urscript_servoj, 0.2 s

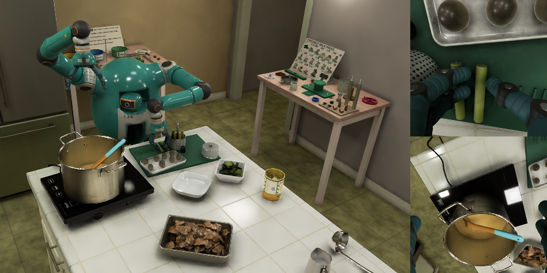R joints 141 72 -92 71 117 -116 -49, 442 -309 422, 11 -3 -99, 18 98 -1, 126, tips 0 -75 146, 12 74 147, -12 74 147. L joints 95 34 -73 96 -90 98 -7, 424 36 42, 0 15 -99, 2 -99 -15, 16, tips 0 17 145, 12 -16 146, -12 -16 147. Torso joints 479. Base. Camera 2062 -615 1115, -76 42 -50, 45 89 6
servoj([2.4683, 1.2573, -1.6129, 1.2344, 2.0462, -2.0175, -0.8479]) # right
rq_move(0) # right
set_thumb([0.000, -0.075, 0.146]) # right
set_index([0.012, 0.074, 0.147]) # right
set_middle([-0.012, 0.074, 0.147]) # right
servoj([1.6640, 0.6001, -1.2775, 1.6835, -1.5744, 1.7087, -0.1273]) # left
rq_move(222) # left
set_thumb([0.000, 0.017, 0.145]) # left
set_index([0.012, -0.016, 0.146]) # left
set_middle([-0.012, -0.016, 0.147]) # left
set_torso([0.479])
set_base([0.000, 0.000, 0.0000])

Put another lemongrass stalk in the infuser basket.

servoj([1.6492, 0.6012, -1.2833, 1.6888, -1.5888, 1.6917, -0.1182]) # left
